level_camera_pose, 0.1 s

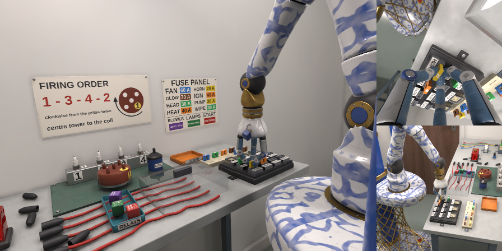R 192 245 655, 0 100 5, -56 -4 83, 0, tips 0 -9 144, 5 6 143, -4 6 143. Base. Camera 304, -1 17 99, 100 6 0
R548561414500600505444496583000t500500500i500500500m500500500 B500500500

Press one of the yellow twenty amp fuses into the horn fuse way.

R548565413500600505444496583047t500535472i465476458m536476456
